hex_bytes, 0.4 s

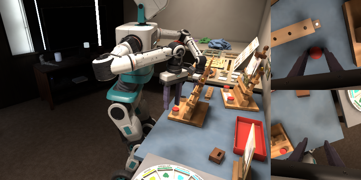R 167 461 803, 0 100 0, -84 0 -55, 56. L 450 664 1317, 0 100 0, -61 0 -79, 54. Base. Camera 669, 0 43 90, 100 1 0

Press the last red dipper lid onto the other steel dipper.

8008008008008008008FA7FF8007F1803808800C26800800800
